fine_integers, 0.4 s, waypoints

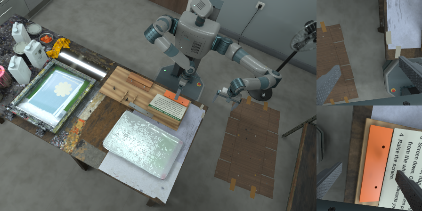R 491 66 54, 27 -2 -96, 96 -5 27, 118. L 523 380 186, 0 0 -100, 0 -100 0, 128. Base. Camera 1447 122 1579, -46 -9 -88, -39 91 11
49124,6550,5412,21266,20106,2782,11800,52286,37986,18587,31413,0,-34,12800,0,0,0

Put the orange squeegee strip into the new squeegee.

48729,6383,664,20921,19756,3299,11800,52265,38001,18604,31407,0,-30,12800,9,-4,-1
